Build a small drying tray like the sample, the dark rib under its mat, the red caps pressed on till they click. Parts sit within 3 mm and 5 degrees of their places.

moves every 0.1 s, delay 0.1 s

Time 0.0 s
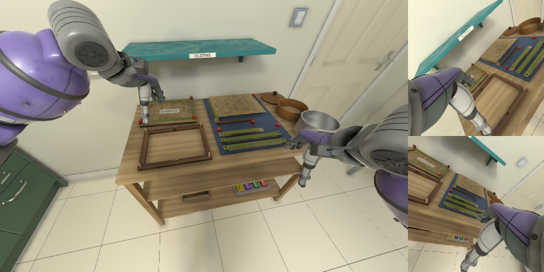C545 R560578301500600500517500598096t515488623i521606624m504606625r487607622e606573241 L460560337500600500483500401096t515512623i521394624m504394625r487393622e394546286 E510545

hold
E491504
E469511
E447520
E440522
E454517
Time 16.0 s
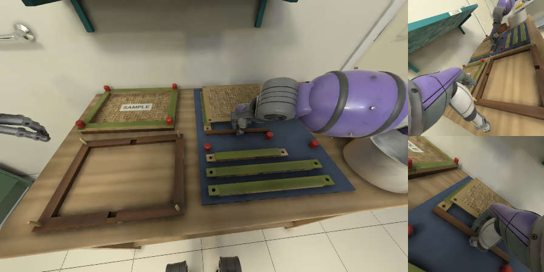C550 R529589330500600499491501600014t516535623i524564625m507563625r490543556e602533280 L391566291512598513430518430092t515507624i521400626m504400625r488399622e381566214 E495550

R500472500
R500480500e500488500
R500489500
hold
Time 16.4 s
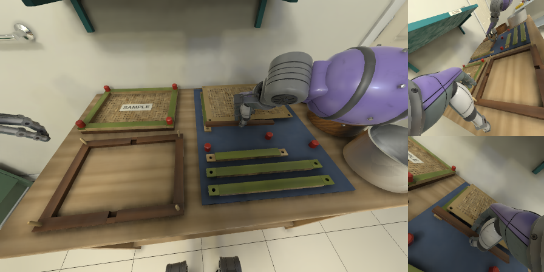C550 R529580331500600499491501600014t516535623i524564625m507563625r490543556e602529280 L391566291512598513430518431092t515507624i521400626m504400625r488399622e381566214 E495550

hold
hold
R485498494499493499500i499495499m499493498
R469496487498485498500
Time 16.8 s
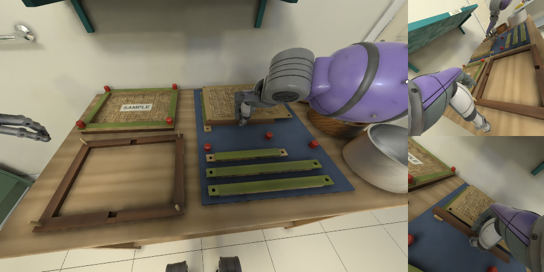C550 R527579330501600498488502599013t516535623i524564625m506563625r490543556e601529281 L391566291512598513430518431092t515507624i521400626m504400625r488399622e381566214 E495550

R454496481498477497500
R448499479497473497500e472495523
R445500477496471497500e465495525
R443500476496471497500e462496525
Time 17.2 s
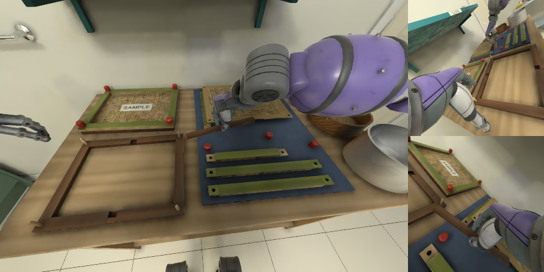C550 R507578321507600495454507588013t516535623i523564625m506562625r490543556e590527290 L391566291512598513430517430092t515507624i521400626m504400625r488399622e381566214 E495550

R443500476497471497500e457497524
R445500477497472497500e455496521
R445500477497472497500e454497518
R443499476497471497500e450497516
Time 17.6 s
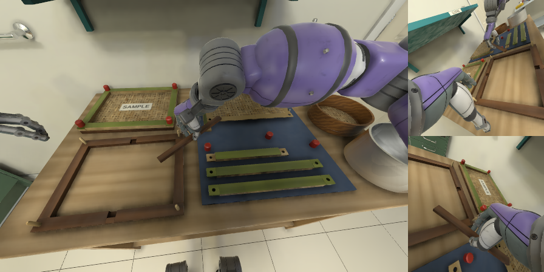C550 R484578312514599495423514562013t516535623i523564625m506562625r490543556e572525299 L391566291512598513430518431092t515507624i521400626m504400625r488399622e381566214 E495550

R443501475496471497500
R444501476496471496500
R444499476497471497500
R444500476497471497500
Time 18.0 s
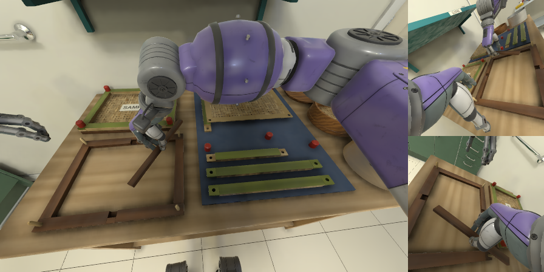C550 R460578302521598497405521524013t516535623i523564625m506562625r490543556e548526303 L391566291512598513430517430092t515507624i521400626m504400625r488399622e381566214 E495550

R447503477497473497500
R453508479497475498500e445507492
R468516486498483499500
R483522493500491500500
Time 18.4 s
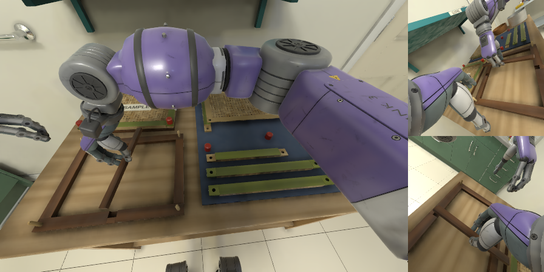C550 R441581293525597501404525490013t516535623i523564625m506562625r490543556e526529301 L391566291512598513430518430092t515507624i521400626m504400625r488399622e381566214 E495550

R494519497500496500500
R498510499t499511497m500493497
hold
hold
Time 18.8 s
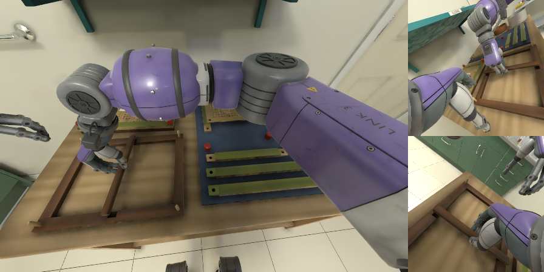C550 R439586293526597502404526487013t516534624i523563625m506562625r490543556e524532300 L391566291512598513430518431092t515507624i521400626m504400625r488399622e381566214 E495550

hold
R501501500
R501503500499499500500
R500505499498498500500
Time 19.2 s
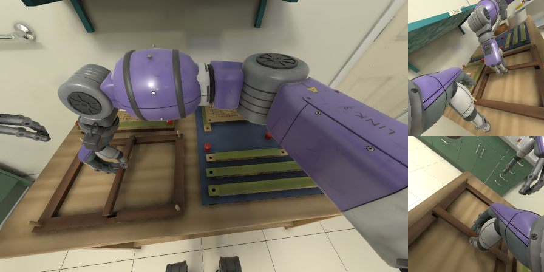C550 R440587293525597501404525486013t516534624i523563625m506562625r490543556e524533300 L391566291512598513430518431092t515507624i521400626m504400625r488399622e381566214 E495550

R500506499499498500500
R500505500499498500500
R500505501
R500504501501500501500
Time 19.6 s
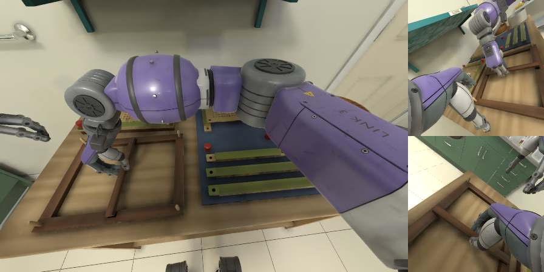C550 R440589293525597500405525483013t516534624i523563625m506562625r490543556e524535300 L391566291512598513430518431092t515507624i521400626m504400625r488399622e381566214 E495550

R500504501
R500503501502500501500
R498503500502500502500
R499502499501500506500
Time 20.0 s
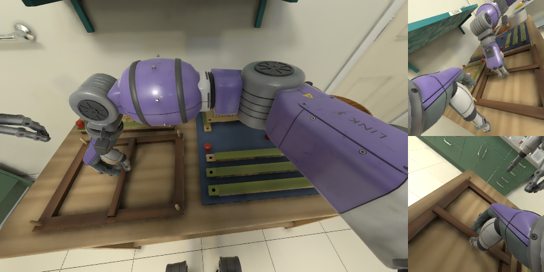C550 R439591293523597503404524484013t516534624i523563625m506562625r490543556e525535300 L391566291512598513430518431092t515507624i521400626m504400625r488399622e381566214 E495550

R502503500500500512500
R504503500499500515500
R505504500498500515500
R504503500499500511500e521511502
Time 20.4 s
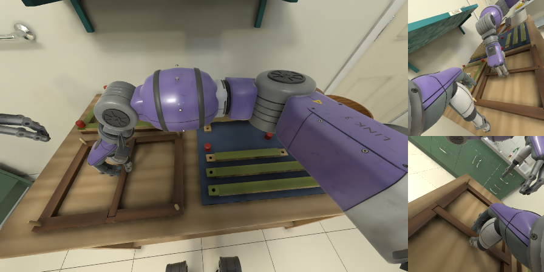C550 R440592293505600502401506484013t516534624i523563625m506562625r490543556e535541302 L391566291512598513430518431092t515507624i521400626m504400625r488399622e381566214 E495550

Re511503501
hold
R500501500
hold
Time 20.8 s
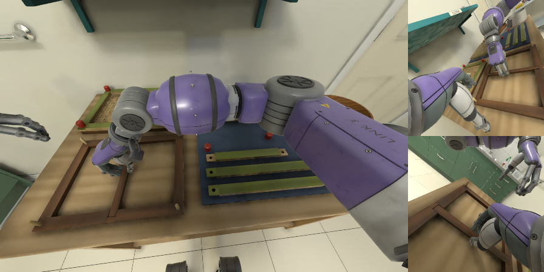C550 R440592293501600502401501485013t516534624i523563625m506562625r490543556e537542302 L391566291512598513430518431092t515507624i521400626m504400625r488399622e381566214 E495550

Rt500512496i500497499
hold
Rt500506498i500498499m500497498
R500502500t500499500i500499500m500499500
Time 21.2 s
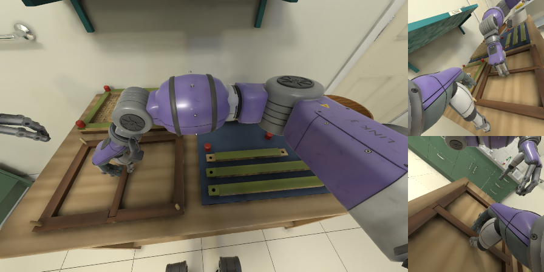C550 R440592293501600502401501484014t516534624i523564625m506563625r490543556e537542302 L391566291512598513430518431092t515507624i521400626m504400625r488399622e381566214 E495550

Ri500501500m500501500
Rt500498500i500502500m500501500
R500494500t500498500i500502500m500502500
R500481500t500498500i500503500m500503500
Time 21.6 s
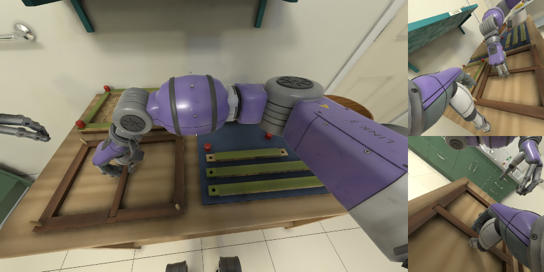C550 R440592293501600502401501484018t516532624i524566625m506564625r490543556e537542302 L391566291512598513430518430092t515507624i521400626m504400625r488399622e381566214 E495550

R502468502t500491500i500508500m500508500r500499504
R506458504499502501500t499485500i500513500m500513500r500498506
R520463512499507501500t499481500i500517500m500517500r500498507e521478504
R538477523499513501500t499481500i500518500m500518500r500499505e541484503
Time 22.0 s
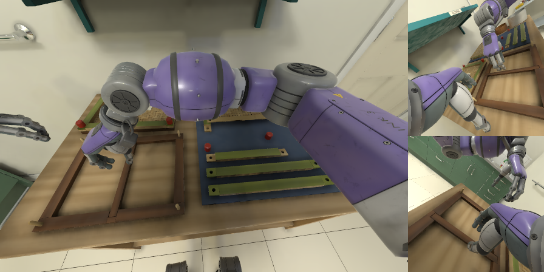C550 R444577295500600501401500489046t515517624i524579625m506578625r490541562e542534303 L391566291512598513430518431092t515507624i521400626m504400625r488399622e381566214 E495550

R551492530498517501500t500481500i500517500m500518500r500500504 L502500502
R558498534498519501500t500483500i500514500m500517500 L505500504
R558500534498519501500t500488500 L516503513
R557500534499518501500i500504500m500505500e556499485 L531507525
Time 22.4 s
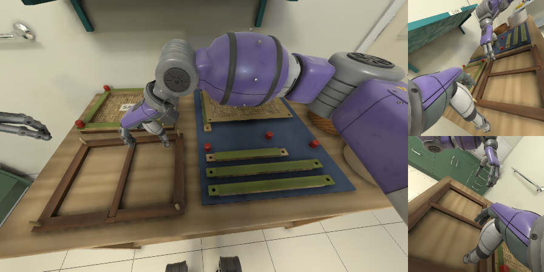C550 R466575308498600499401498514089t515495624i524599625m506599625r490541566e565533301 L394566294512598513430518430092t515507624i521400626m504400625r488399622e381565215 E495550

R557500534499519501500 L543509535
R557501534498519501500 L548510539
R558501534498519501500 L551511541500499500500e499495532
R559500535498519500500 L552510542500498499500e505502541
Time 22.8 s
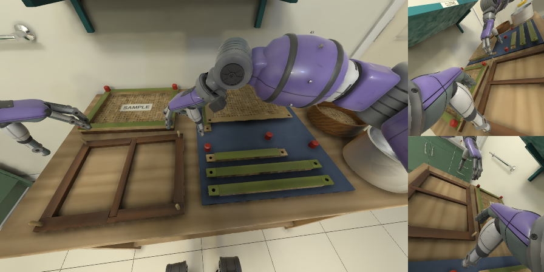C550 R490576322496600498409497541092t515493624i524600625m506601625r490541566e586534292 L413571309512599512430516430092t515507624i521400626m504400625r488399622e379561225 E495550

R556500534499518500500 L551507542500494499500e513510546
R557500535499519501500 L552506543499490499500
R558501534499519501500e528497477 L554504544498486498500
R558501533498519501500e522496480 L553503543497483498500
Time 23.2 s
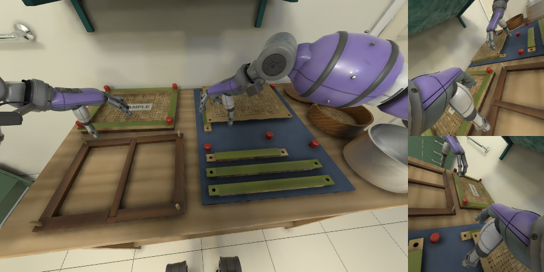C550 R514575336494600497423497564092t515493624i524600625m506601625r490541566e599533283 L434573326511599510440515422092t515507624i521400626m504400625r488399622e387566245 E495550

R558499534498519501500e519498481 L553502543496480498500
R557500534499519501500e515500484 L552501543496479498500
R557501533499519501500e512499487 L552501543496478498500
R557500534499519501500e509498490 L553502543496478498500
